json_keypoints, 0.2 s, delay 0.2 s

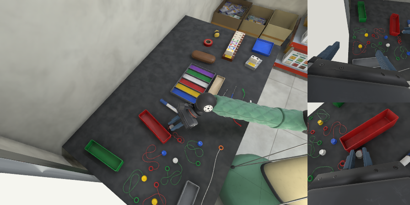R 581 -451 45, 74 5 -67, 7 -100 0, 23. L 721 -74 176, 44 -64 -63, -86 -50 -9, 110. Camera 709 -199 782, -9 -48 -87, -96 27 -5
{"right": {"points": [492.9, -457.1, 125.5, 579.8, -429.4, 44.6, 582.9, -471.9, 44.7]}, "left": {"points": [668.5, 3.3, 251.9, 665.0, -106.0, 170.2, 777.2, -41.4, 182.5]}}

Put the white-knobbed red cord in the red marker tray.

{"right": {"points": [483.8, -444.9, 220.6, 568.1, -410.4, 141.0, 574.6, -438.7, 141.0]}, "left": {"points": [668.1, 3.3, 252.0, 664.7, -105.9, 170.3, 776.8, -41.4, 182.7]}}
